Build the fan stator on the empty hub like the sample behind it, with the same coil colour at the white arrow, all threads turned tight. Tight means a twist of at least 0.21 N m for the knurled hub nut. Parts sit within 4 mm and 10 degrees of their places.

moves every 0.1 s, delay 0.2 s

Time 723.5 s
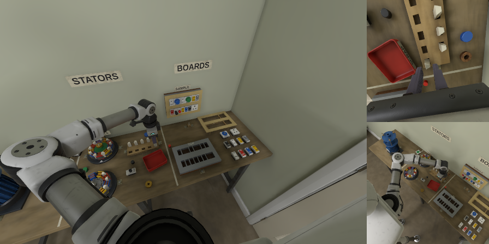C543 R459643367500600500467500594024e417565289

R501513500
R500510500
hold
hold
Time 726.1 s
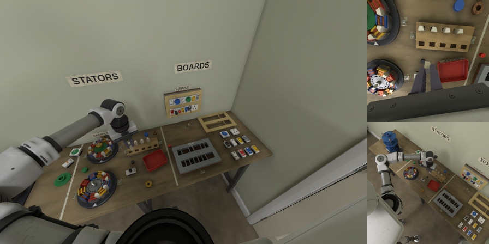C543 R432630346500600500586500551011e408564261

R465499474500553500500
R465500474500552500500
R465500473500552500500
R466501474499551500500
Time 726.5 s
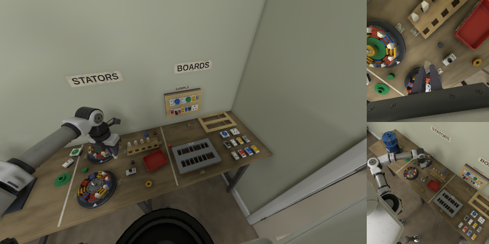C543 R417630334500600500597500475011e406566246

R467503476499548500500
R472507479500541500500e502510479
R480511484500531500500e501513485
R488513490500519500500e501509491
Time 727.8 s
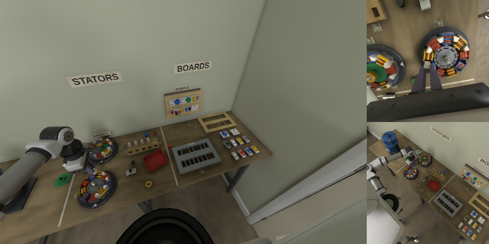C543 R398637319500600500533500406011e407574229

R498510501501500500500
R499515500
R500518500501500500500
R500517500
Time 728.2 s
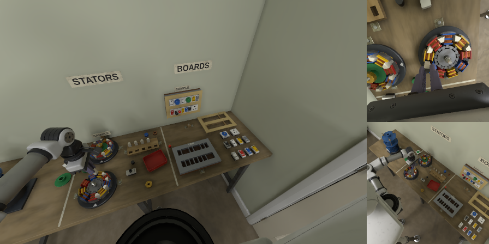C543 R397639319500600501533501406011e407575229

R500513500
R500507500
hold
hold
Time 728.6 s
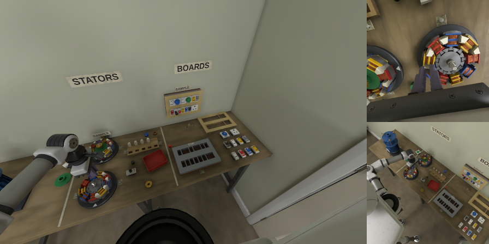C543 R397647319500600502533502406011e407579229

R500501500500500500513
hold
hold
hold
hold
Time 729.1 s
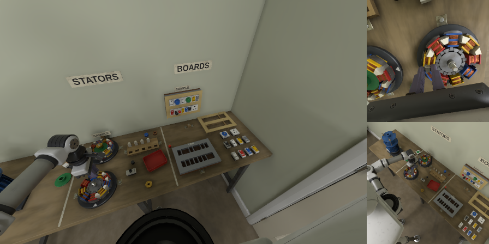C543 R397647319500600502533501406024e407579229

hold
R499497500
R499491500
R501484503
R504478507
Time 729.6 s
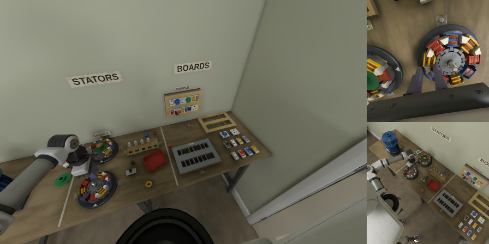C543 R397646319500600502533501406024e407578229

R509477515
R513482526
R518490536499500500500
R522498543
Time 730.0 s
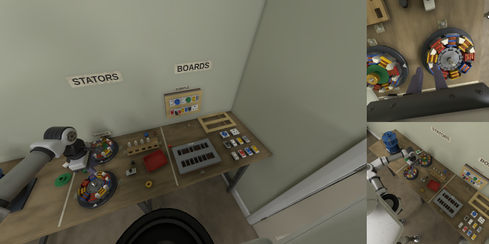C543 R399638323500600502533502406024e407575232

R525503547
R526505548
R525506547
R524508545500500500500
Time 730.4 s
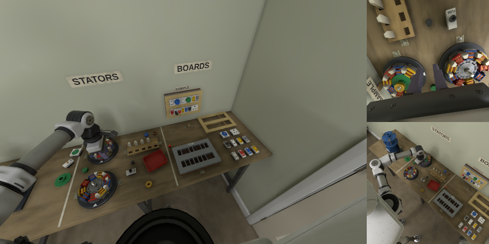C543 R408636340500600501533500406024e406573250

R521509540
R516511531500500501500
R511512520
R506511510
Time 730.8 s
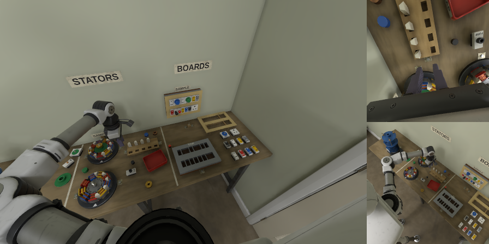C543 R418639360501600500533500406024e409575270

R502507504
hold
hold
hold
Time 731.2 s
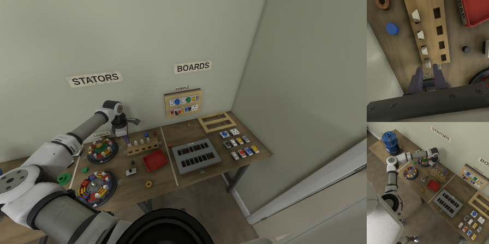C543 R421644366500600500533500406024e411577277

R500506500
R500512500
R500514500
R500512500
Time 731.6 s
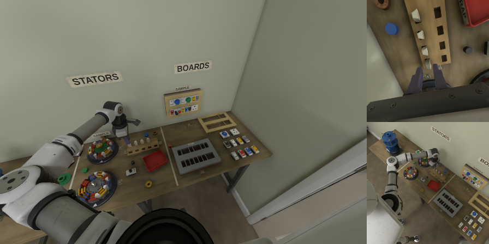C543 R421645366500600500533500406024e411578277

R500507500
hold
hold
R500500500500500500476
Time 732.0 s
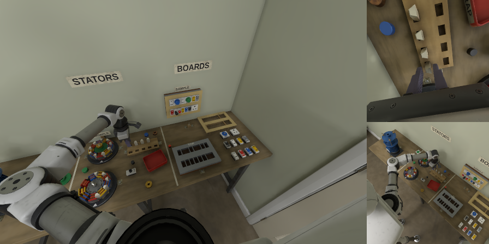C543 R421649366500600500533500406024e411580277

hold
hold
hold
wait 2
R500498500
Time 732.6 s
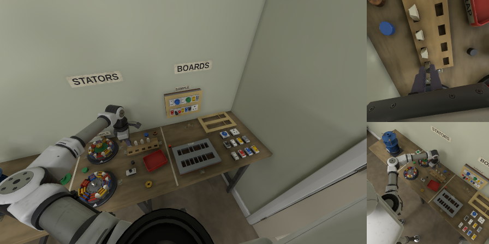C543 R421649366500600500533500406011e411580277

R500493500
R499486500
R499476498500497500500
R498470496500492500500e498489494
R495470492500483500500
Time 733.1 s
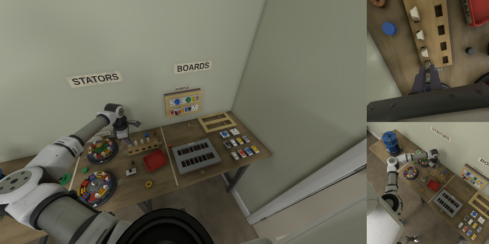C543 R421646366500600500533500406011e411579277

R492476487499473500500
R489485483500463500500
R487494479500455500500
R486499477500452500500
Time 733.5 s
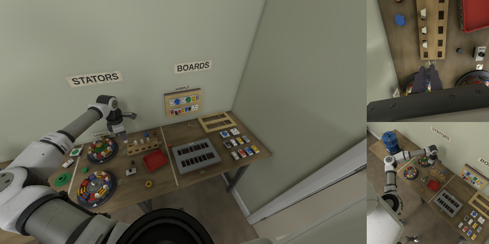C543 R418633361500600500562500421011e409572271

R486500477500451500500
R486500477500450500500
R486500476500450500500
R486500476500451500500
